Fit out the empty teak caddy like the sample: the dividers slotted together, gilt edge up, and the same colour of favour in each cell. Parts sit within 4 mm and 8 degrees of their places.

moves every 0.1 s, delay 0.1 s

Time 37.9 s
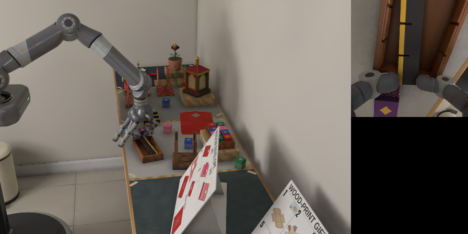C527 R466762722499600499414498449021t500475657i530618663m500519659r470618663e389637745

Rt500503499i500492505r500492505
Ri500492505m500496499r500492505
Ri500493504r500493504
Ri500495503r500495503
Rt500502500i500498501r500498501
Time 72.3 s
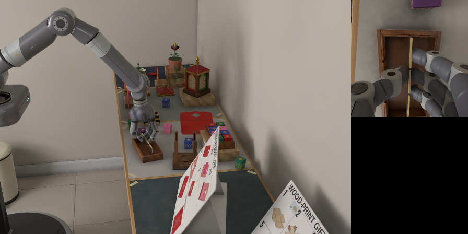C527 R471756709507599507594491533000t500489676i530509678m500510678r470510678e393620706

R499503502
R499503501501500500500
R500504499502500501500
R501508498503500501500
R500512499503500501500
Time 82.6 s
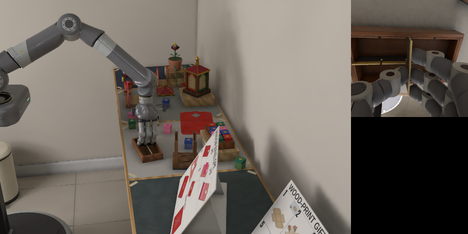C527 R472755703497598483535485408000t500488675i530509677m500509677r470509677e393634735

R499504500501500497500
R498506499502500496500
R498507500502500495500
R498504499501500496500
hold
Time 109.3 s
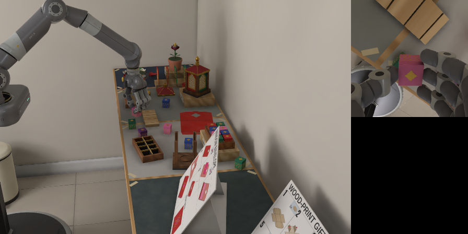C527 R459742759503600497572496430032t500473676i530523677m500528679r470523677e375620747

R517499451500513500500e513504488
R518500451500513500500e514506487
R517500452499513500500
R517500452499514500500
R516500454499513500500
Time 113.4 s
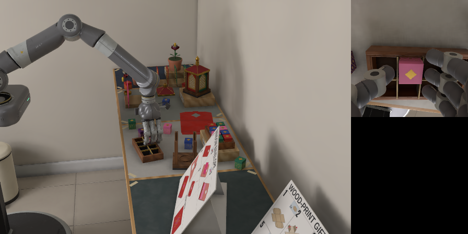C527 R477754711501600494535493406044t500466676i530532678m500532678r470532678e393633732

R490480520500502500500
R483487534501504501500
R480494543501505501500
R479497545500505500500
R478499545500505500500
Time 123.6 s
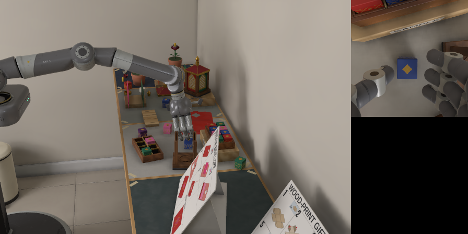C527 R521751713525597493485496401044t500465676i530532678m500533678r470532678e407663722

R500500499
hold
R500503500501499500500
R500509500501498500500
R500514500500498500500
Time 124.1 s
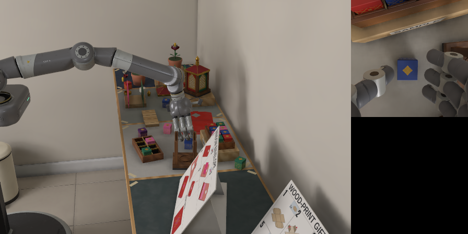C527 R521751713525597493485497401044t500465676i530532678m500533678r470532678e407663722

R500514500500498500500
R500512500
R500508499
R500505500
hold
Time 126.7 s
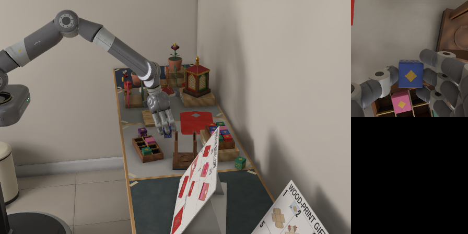C527 R494742710527596499513495401032t500473675i530523677m500528678r470522677e392629730

R455501496499488501500
R460502495499490501500
R467502496499492501500
R474504497499494501500
R481506498500497501500
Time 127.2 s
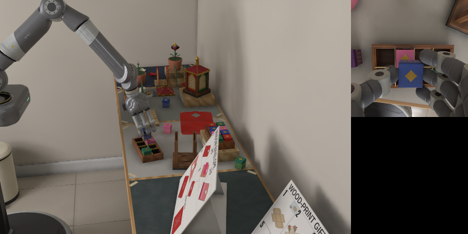C527 R470743707527596502532493406032t500473675i530523677m500528678r470522677e380610723

R489507498500499501500
R495506499500499501500
R498504500i500499500m500492498r500499500
hold
hold
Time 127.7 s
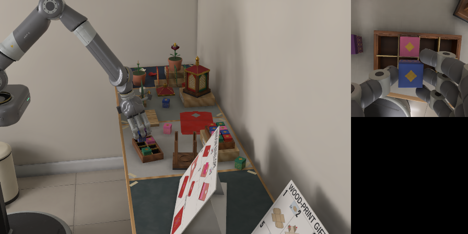C527 R467746707527596503534493406032t500473675i530522677m500528678r470521677e380610722

R500503500500501501500
R501506500499501501500
R501508500
R500509500
R500509500
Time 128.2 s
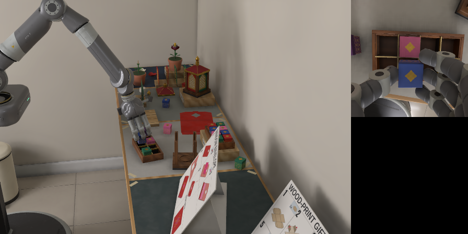C527 R467749707526597501533493406032t500473675i530522677m500528678r470521677e382612723

R500508500
R499512501
R499515500
R500510499
hold
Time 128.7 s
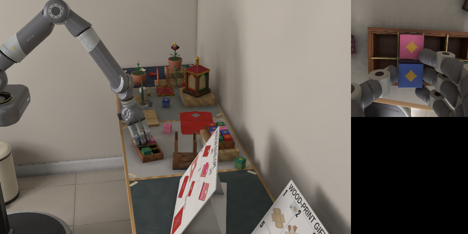C527 R467755707525597501533493406032t500473675i530522677m500528678r470521677e385615723

hold
hold
hold
Rt500502500m500496499
R500499500t500499500m500499500
R500498500t500499500i500502500m500502500r500502500
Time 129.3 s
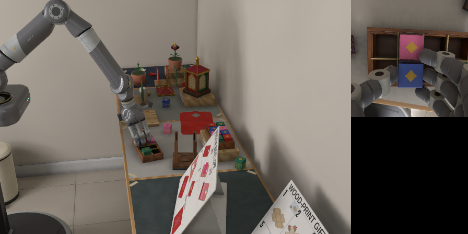C527 R467755707526597501533493406033t500472676i530522677m500528679r470521677e385615723

Rt500497500i500503500m500503500r500503500
Rt500496500i500505500m500504500r500505500
Rt500494500i500508500m500505500r500509500
Rt500496500i500507501m500502500
Rt500497500i500506501r500506501
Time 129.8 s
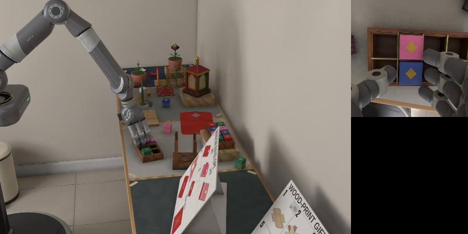C527 R467755707526597501533493406044t500467676i530529678m500534679r470529677e385615723

R500498500t500501500i500501501m500497500r500501501
R500489500t500501500m500497499
R500478500500501500500i500499500r500499500
R500468498500502500500
R500463497500504500500
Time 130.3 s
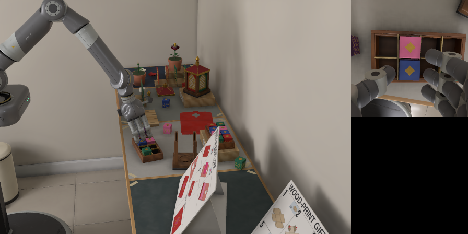C527 R467746707526597501532493405040t500467676i530531678m500531678r470530678e380610724

R501465496500509500500
R501472496500514500500
R502476495500516500500
R502476493499516501500
R502477490499516501500
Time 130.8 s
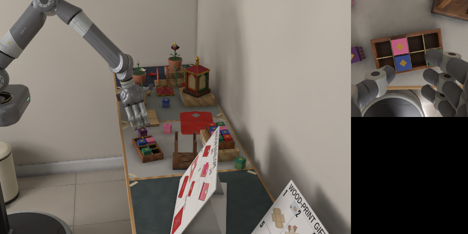C527 R468729704525597495507493401040t500467676i530530678m500530678r470530678e372606730

R503479488500516500500
R504483484500516500500
R504486480500515500500
R504492481500512500500
R504496484499508500500
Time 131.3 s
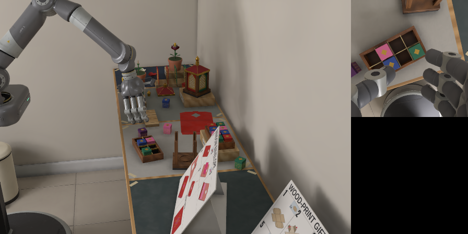C527 R469720696523597489480493402040t500467676i530530678m500530678r470530678e371607734

R502499490
hold
R500500500500500500500
hold
R500500500
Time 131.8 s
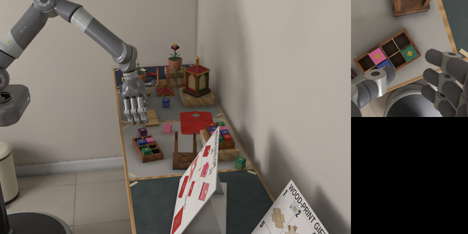C527 R470720692523597487475492403040t500467676i530530678m500530678r470530678e373608734

B500500505
B500500515
B500500527
R500500502 B500500537
B500500545
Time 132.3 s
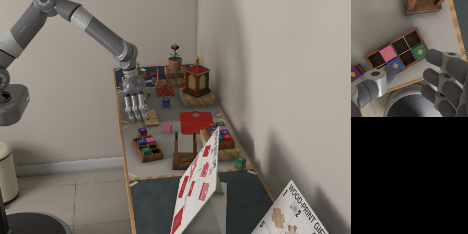C527 R470720705523597489483493402040t500467676i530530678m500530678r470530678e370608739

B500500553
R500499501 B500500560
B500500567
R499500501 B500500572
B500500575
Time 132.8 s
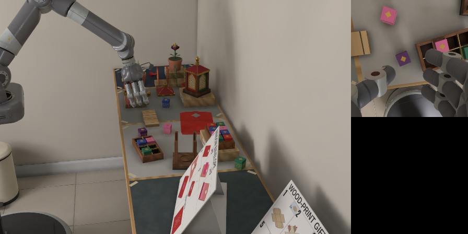C527 R463720746525597494507492401040t500467676i530530678m500530678r470530678e357608755

B500500576
B500500577
B500500576
B500500573
B500500569
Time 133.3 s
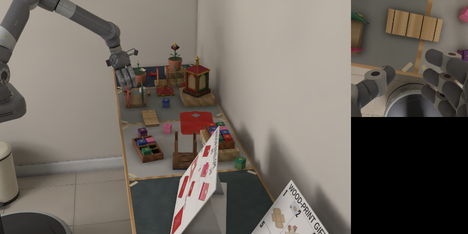C527 R443720788526597501533492406040t500467676i530530678m500530678r470530678e341608767

B500500564
B500500557
R501500499 B500500549
B500500541
B500500531
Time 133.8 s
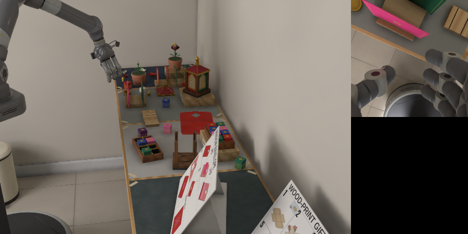C527 R418720819525596507554492416040t500467676i530530678m500530678r470530678e321608776

B500500521
R501500499 B500500510
R502500498 B502500502
B509500499
B518500497
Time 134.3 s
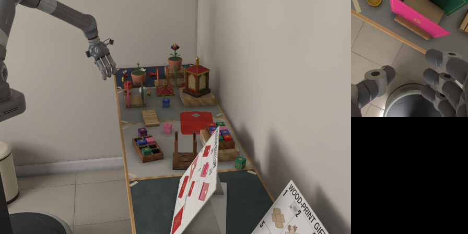C527 R414720824525596509558492419040t500467676i530530678m500530678r470530678e319608778

B527500496
B535500495
B543500495
B549500494
B555500494
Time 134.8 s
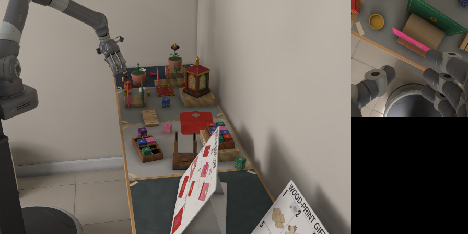C527 R429720839525596508556492418040t500467676i530530678m500530678r470530678e334608794

B560500493
R500500501 B564499492
B566499492
B567499494
B568500494
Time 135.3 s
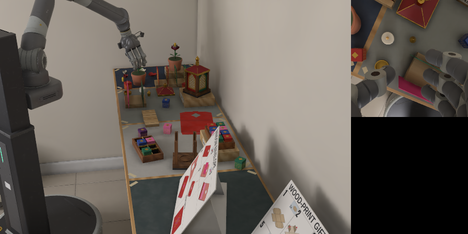C527 R453720861525597507554492416040t500467676i530530678m500530678r470530678e354608815

B567500493
B564499492
B560499492
B557500495
B551500496
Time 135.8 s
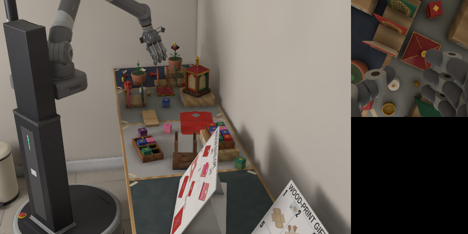C527 R480720884525597507552492415040t500467676i530530678m500530678r470530678e380608842

B545500494
B537500495
B529500497
B521500497
B513500498
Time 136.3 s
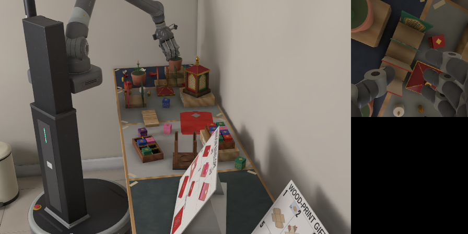C527 R496720898525597506550492414040t500467676i530530678m500530678r470530678e397608858

hold
hold
hold
hold
hold
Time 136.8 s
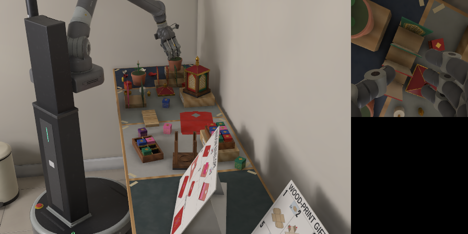C527 R498720899525597506550492414040t500467676i530530678m500530678r470530678e399608861

hold
R507500495500506501500
R515500490499513502500
R517501490499516503500
R513502492500517503500
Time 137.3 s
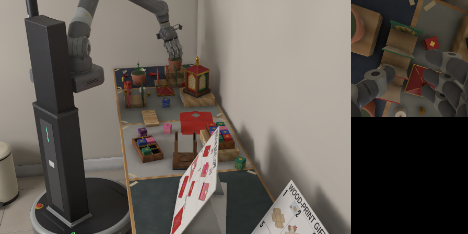C527 R503720896523597501536493407040t500467676i530530678m500530678r470530678e402612864

R512502491500518503500
R513502491500518503500
R514502491500518503500
R513503492500518503500
R513504492500517503500
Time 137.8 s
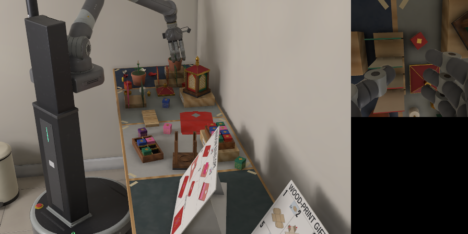C527 R509721892517598495505494400040t500467676i530530678m500530678r470530678e408619868

R513505491501517503500
R512506492501518503500
R511506492501518503500
R511508492502518503500
R511509493502518502500
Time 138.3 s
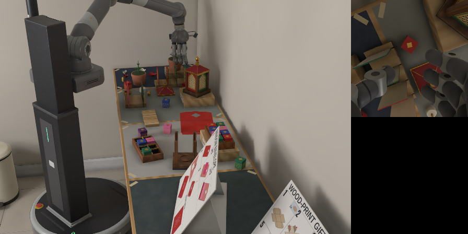C527 R516724887509599492471495405040t500467676i530530678m500530678r470530678e417627870

R510510493502517502500
R508512495502517502500
R506514496502517502500
R505515496502516502500
R502514498502511501500
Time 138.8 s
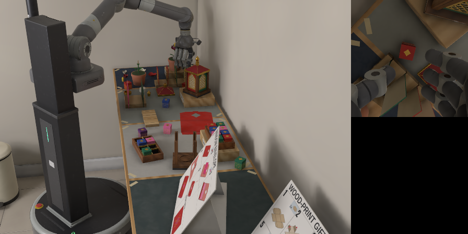C527 R520731884502600493441496420040t500467676i530530678m500530678r470530678e425635871

R501511499501505500500
R500505500
R500501500500500500500
hold
hold
R500510500
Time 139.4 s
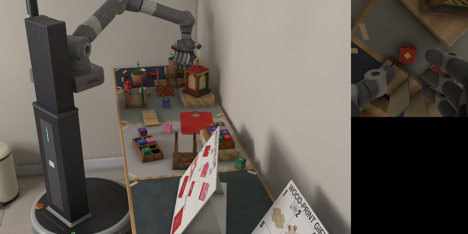C527 R521735884501600495435496424040t500467676i530530678m500530678r470530678e427638872

R499520500
R499528500
R500530500501500500500
R500529499
R500525500
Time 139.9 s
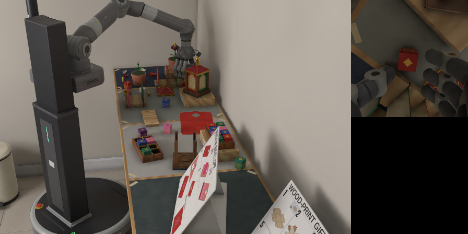C527 R521749884500600495435496424040t500467676i530530678m500530678r470530678e429645873

R499521500
R500517500
R500513499
R500508500
R500504500
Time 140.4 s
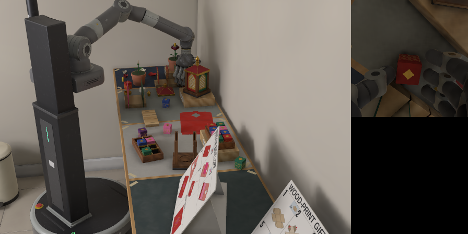C527 R521758884500600495435497424040t500467676i530530678m500530678r470530678e430650874

R500501500
hold
hold
R500500500500501500500t500505500i500494500m500496500r500495500
hold
Rt500505500m500496500r500495500
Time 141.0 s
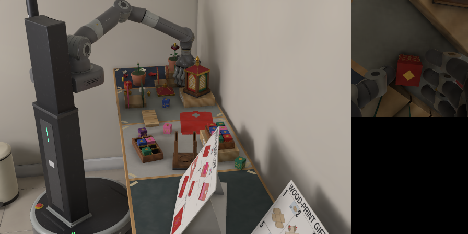C527 R521759884500600495434497425039t500468676i530529678m500530678r470530678e431650874

R500501500t500501500i500499500m500501500r500499500
Rt500502499i500499499m500499499
Rt500505498i500498499m500497499r500499499
Rt500506498m500496499r500498499
Ri500498499m500495499r500497499
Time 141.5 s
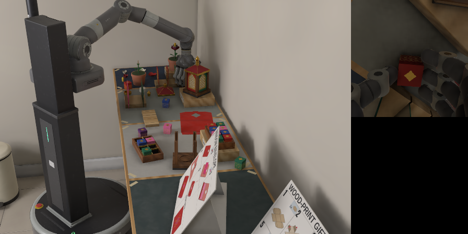C527 R521759884500600495434497425034t500472675i530524678m500528678r470525678e431651874

R500497500
R500487499
R498475498i500499500
R494463494500498500500
R489457488500496500500m500494499e483470497
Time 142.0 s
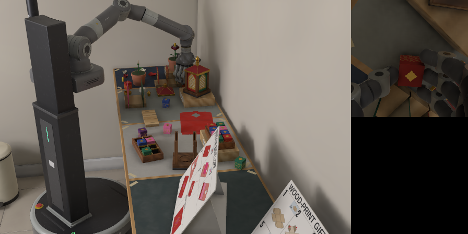C527 R520753884500600495434497425032t500473675i530522677m500529678r470523677e429647874

R481460479499493501500e479465495
R474468471499489501500e477460491
R470478465499487501500e476461488
R466488461499486501500e477464486
R466495459499485501500e480467485
